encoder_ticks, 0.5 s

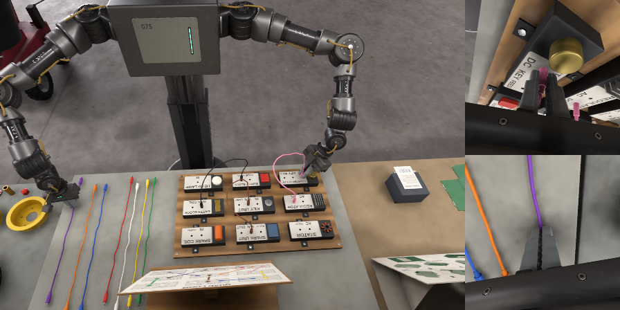R joints 75 47 -120 79 -48 -2 -64, 488 -439 13, -1 0 -100, 15 -99 0, 2. L joints 74 73 -118 85 -29 22 37, 422 503 67, 17 -44 -88, 94 35 0, 10. Torso joints 905. Base. Camera 1060 175 1032, -61 3 -79, 5 100 0
2906,2581,678,2946,1497,2020,1315,2,2887,2878,701,3020,1714,2294,2465,10,905,0,0,2048

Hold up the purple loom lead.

3062,2657,704,3107,1347,2025,1325,0,2912,2900,706,3033,1681,2300,2454,24,905,0,0,2048
